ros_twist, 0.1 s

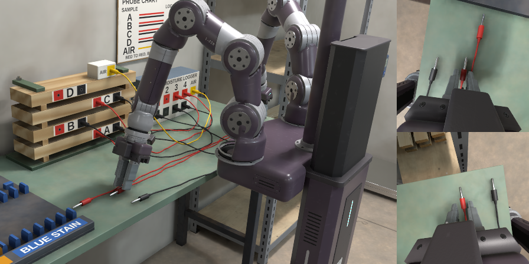R 329 -418 38, 0 -37 -93, -100 -1 1, 24. L 311 368 26, -1 37 -93, 100 2 -1, 21. Base. Camera -514 1204 651, 53 -76 -37, -80 -60 7

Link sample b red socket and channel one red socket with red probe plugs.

right_twist: {linear: {x: 0.000, y: 0.002, z: -0.049}, angular: {x: 0.00, y: 0.00, z: 0.00}}
right_gripper: {position: 0.024}
left_twist: {linear: {x: -0.007, y: 0.003, z: 0.001}, angular: {x: 0.00, y: 0.00, z: 0.00}}
left_gripper: {position: 0.021}
cmd_vel: {linear: {x: 0.000, y: 0.000}, angular: {z: 0.00}}
